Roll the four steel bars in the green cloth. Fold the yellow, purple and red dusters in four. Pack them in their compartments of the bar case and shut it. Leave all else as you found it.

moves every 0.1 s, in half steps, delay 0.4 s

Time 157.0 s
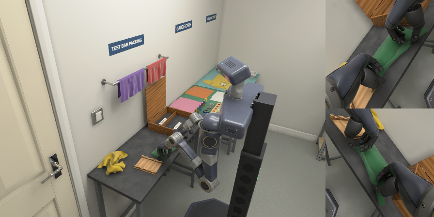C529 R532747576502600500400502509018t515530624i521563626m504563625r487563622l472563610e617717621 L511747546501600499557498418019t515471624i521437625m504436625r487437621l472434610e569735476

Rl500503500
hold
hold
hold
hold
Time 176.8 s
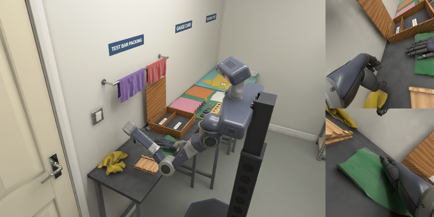C529 R506765574465591521423459548029t554604574i527644597m504653602r482645598l460623585e608730598 L458722556500598518509518402040t515480624i521426625m504426625r487425621l472423610e513716486

R502510503
hold
Rt497498504
Rt499498504
Rt499498504
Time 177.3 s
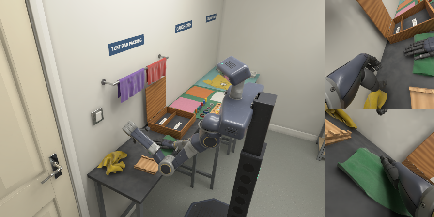C529 R504765575465591521423459548029t553605574i527644597m504653602r482645598l460623586e607730598 L458722556500598518509517402040t515480624i521426625m504426625r487425621l472423610e513716486

Rt499498504l500500501
hold
Rt497499504
hold
Rt499497504
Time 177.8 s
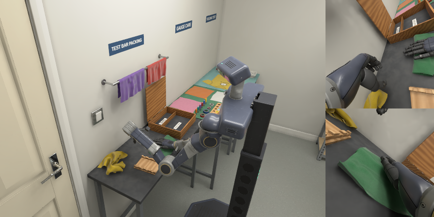C529 R504765575465591521423459548029t552605574i527644597m504653602r482645598l460623585e607730598 L458722556500598518509518402040t515480624i521426625m504426625r487425621l472423610e513716486

Rt500497504l500500499
hold
Rt501497504
Rt500498504
Rt499498504
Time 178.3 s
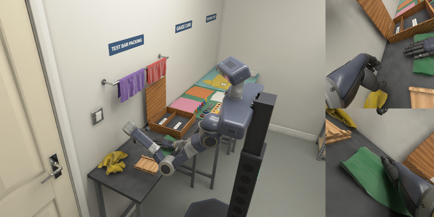C529 R504765575465591521423459548028t550606574i527644597m504653602r482645598l460623585e607730598 L458722556500598518509518402040t515480624i521426625m504426625r487425621l472423610e513716486

Rt497499504l500500501
Rt500497504
Rt498498504
Rt501497504
Rl500500499
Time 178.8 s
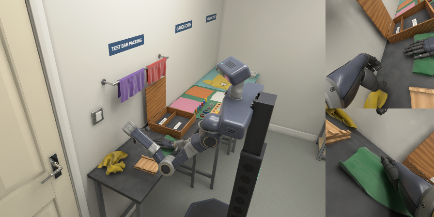C529 R504765575465591521423459548028t550605574i527644597m504653602r482645598l460623584e607730598 L458722556500598518509518402040t515480624i521426625m504426625r487425621l472423610e513716486

hold
Rt499499503l500500499
Rt501498503
hold
Rt500498504
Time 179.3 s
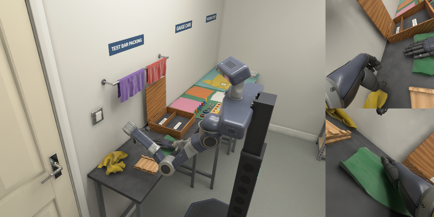C529 R504765575465591521423459548028t550605575i527644597m504653602r482645598l460623585e607730598 L458722556500598518509518402040t515480624i521426625m504426625r487425621l472423610e513716486

Rt499498504
Rt501497504
Rt500497503
Rt503496504
R501510502501502495500t501497504
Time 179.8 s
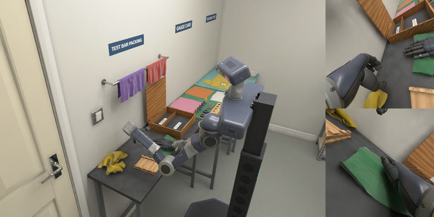C529 R504765575465591521423459548028t550606574i527644597m504653602r482645598l460623585e607730598 L458722556500598518509517402040t515480624i521426625m504426625r487425621l472423610e513716486

R498510504
R496512505t498499504 L502500499
R492512507501500495500t500498504
R489512509t498499504
R488512512t501497504
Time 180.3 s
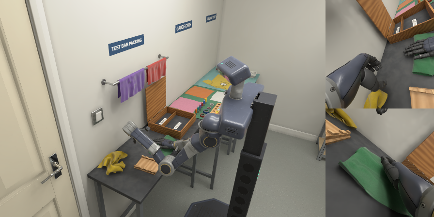C529 R504765575465591521423459549029t550605574i527644597m504653602r482645598l460623585e606730598 L458722556500598518509517402040t515480624i521426625m504426625r487425621l472423610e513716486

R488512512t502497503
R488514512t501497503
R487512510t503497503
R487512510t504497503
R487512510t501498503
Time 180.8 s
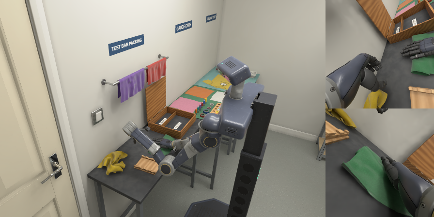C529 R501765577465591522423459548028t549606575i527644597m504653602r482645598l460623585e604729599 L459722555500598518509518402040t515480624i521426625m504426625r487425621l472423610e513716486

R487514510t503497503
R487514510
R487512510t501498503
R488512507t501498503
R488514507
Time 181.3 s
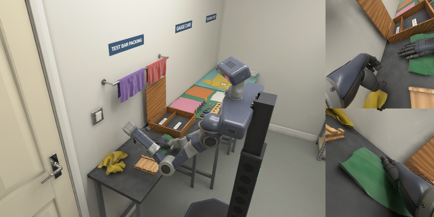C529 R496765580465591522423459549028t550605575i527644597m504653602r482645598l460623585e600728600 L459722555500598518509517402040t515480624i521426625m504426625r487425621l472423610e513716486

R489512509
R487512510t499499502
R487514510t502498502
R487514510t499500501
R487514510
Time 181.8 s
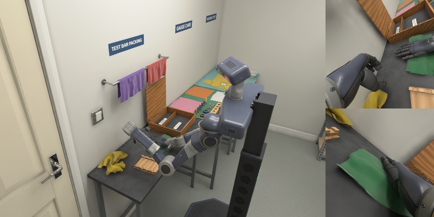C529 R492765582466592521423460549029t550605575i527644597m504653602r482645598l460623585e597727601 L458722555500598518509517402040t515480624i521426625m504426625r487425621l472423610e513716486

R487512510
R487512510t502499500
R487512510
R487512510t503499499
R486510508
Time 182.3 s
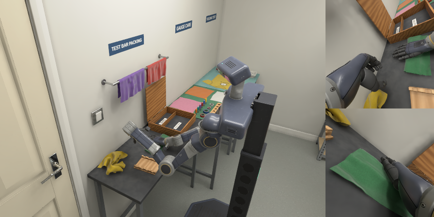C529 R488765585466592521422460549029t549605576i527644597m504653602r482645598l460623585e593725602 L459722555500598518509518402040t515480624i521426625m504426625r487425621l472423610e513716486

R486510508t501500499
R486510508t499501499
R490512506t501501499
R493512504t501500500
R498512504t501500500
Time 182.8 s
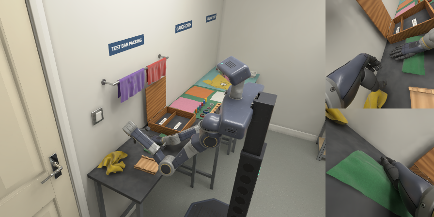C529 R484766587467592521422461549029t550605575i527644597m504653602r482645598l460623585e590723603 L459722556500598518509517402040t515480624i521426625m504426625r487425621l472423610e513716486

Rt501499500
hold
hold
Rt497501501
Rt499500501
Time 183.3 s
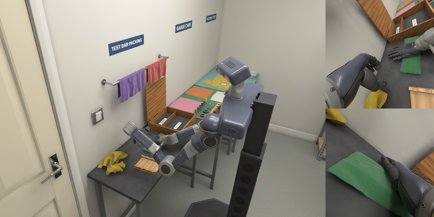C529 R480766589467592521422461549028t551606574i527644597m504653602r482645598l460623585e587722603 L458722555500598518509518402040t515480624i521426625m504426625r487425621l472423610e513716486

Rt500500501
Rt500500501
Rt502499500
hold
Rt502499500
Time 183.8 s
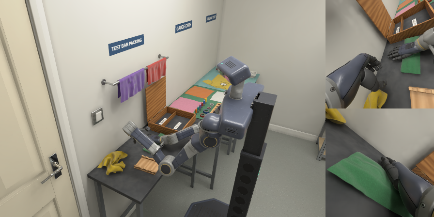C529 R480766589467592521422461549028t549606574i527644597m504653602r482645598l460623585e587722603 L459722555500598518509518402040t515480624i521426625m504426625r487425621l472423610e513716486

Rt501500500
Rt502499500
Rt502499500
Rt499500500
Rt501499500
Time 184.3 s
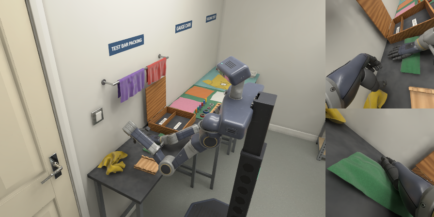C529 R480766589467592521422461549028t550605574i527644597m504653602r482645598l460623585e587722603 L459722555500598518509517402040t515480624i521426625m504426625r487425621l472423610e513716486

Rt500500501
Rt500500501
Rt501500500
hold
hold
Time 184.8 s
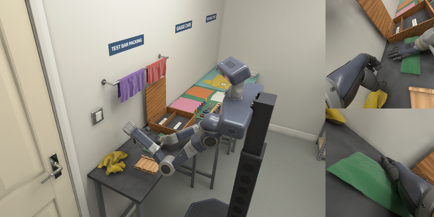C529 R480766589467592521422461549028t550605574i527644597m504653602r482645598l460623585e587722603 L459722556500598518509517402040t515480624i521426625m504426625r487425621l472423610e513716486

Rt499500500
Rt501499500
Rt499500500
Rt501499500
Rt502499501
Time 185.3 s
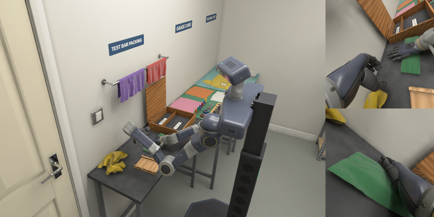C529 R480766589467592521422461549028t550605574i527644597m504653602r482645598l460623585e587722603 L458722555500598518509518402040t515480624i521426625m504426625r487425621l472423610e513716486

Rt502500501
Rt502499500
hold
hold
R506500499t498501500
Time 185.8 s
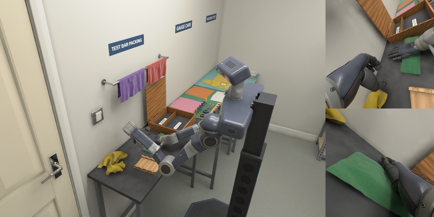C529 R480766589467592521422461549028t549605574i527644597m504653602r482645598l460623585e587722603 L459722556500598518509517402040t515480624i521426625m504426625r487425621l472423610e513716486

R509488495504500500500t500501500
R516476491t499501500
R524466486t504499500
R538472478501500502500t506498500
R546482471e527514495
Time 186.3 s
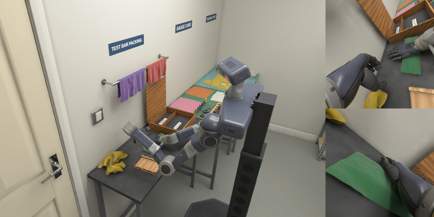C529 R481765589467592521422461549029t550605574i527644597m504653602r482645598l460623585e588722603 L459722556500598518509517402040t515480624i521426625m504426625r487425621l472423610e513716486

R549490469e528514493
R550496471e532516488
R552500470e537516483
R551498468
R552498470
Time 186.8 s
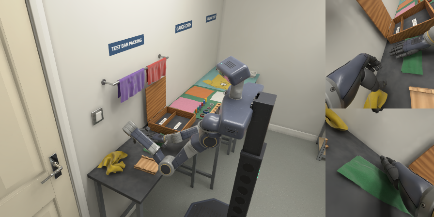C529 R488759584466591522422460548029t554604574i527644597m504653602r482645598l460623585e593725603 L458722555500598518509518402040t515480624i521426625m504426625r487425621l472423610e513716486

R550502471
R546510475e533510485
R539518479
R525524488
R512524493
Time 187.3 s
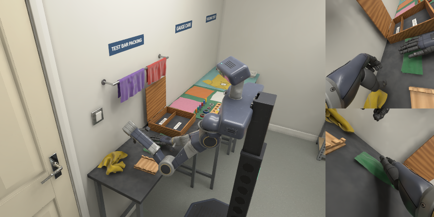C529 R502758576466591523422459548030t555604574i527644597m504653602r482645598l460623585e604729598 L458722555500598518509518402040t515480624i521426625m504426625r487425621l472423610e513716486

R505516497
hold
hold
hold
hold
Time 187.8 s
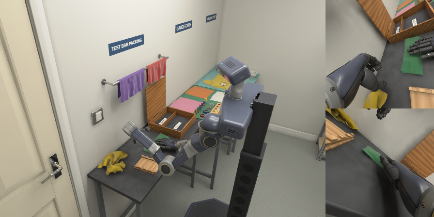C529 R510763571466591523422459548030t555604574i527644597m504653602r482645598l460623585e610731595 L458722556500598518509517402040t515480624i521426625m504426625r487425621l472423610e513716486

hold
R501500502
hold
Rm500499500
R503500501
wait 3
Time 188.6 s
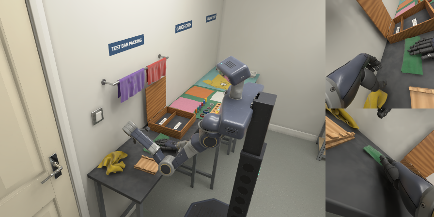C529 R510764571466591523422459548030t555604574i527644597m504654602r482645598l460623585e610731595 L458722555500598518509517402040t515480624i521426625m504426625r487425621l472423610e513716486

R503502501498500501500m500500501
R503506501
R503506501498500501500
hold
R503504501i500499500m500498502
R503506501m499498503r500499501
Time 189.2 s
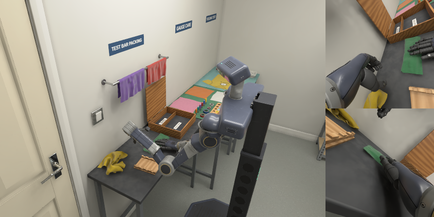C529 R510764571466591522422459548030t555604574i527644596m504654601r482645597l460623585e611731596 L458722555500598518509517402040t515480624i521426625m504426625r487425621l472423610e513716486

R503506501i500498501r501498501
Rr501498502
R503506501i500498503m500496504r500497503
R503508501
hold
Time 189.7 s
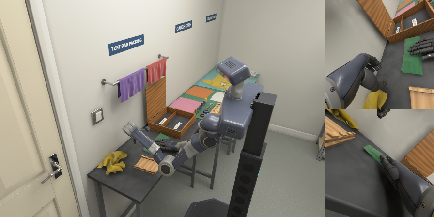C529 R510765571465591522423458548031t555604574i527644595m504655600r482646596l460623585e611731596 L458722555500598518509517402040t515480624i521426625m504426625r487425621l472423610e513716486

Rr500497504
Ri499497503
Ri499497504m500496504
Rr500496504
Ri500496504m500496504r500496505
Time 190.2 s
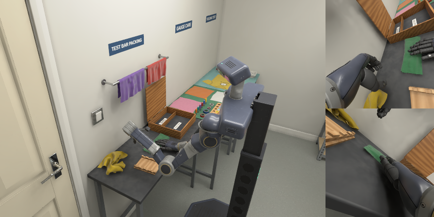C529 R510765571464591523423458548031t555604574i527645595m504655600r483646596l460623585e611731596 L458722555500598518509518402040t515480624i521426625m504426625r487425621l472423610e513716486

Rm500496505
R503508501i500496504
hold
Rr500496504
hold
